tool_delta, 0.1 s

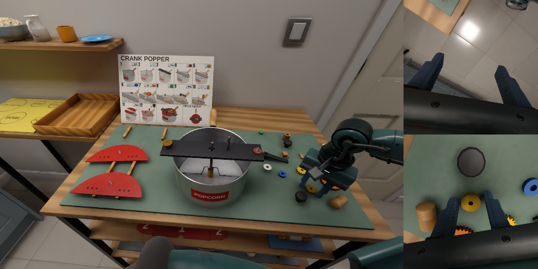R 329 448 276, 0 100 -1, -72 1 69, 39. L -427 281 160, 1 100 0, 31 0 -95, 78. Base. Head -13 41. Camera 1313, 0 65 76, 100 0 0

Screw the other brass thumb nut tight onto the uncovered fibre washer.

R500500500500500500461 L500500500 B500500500 E501500
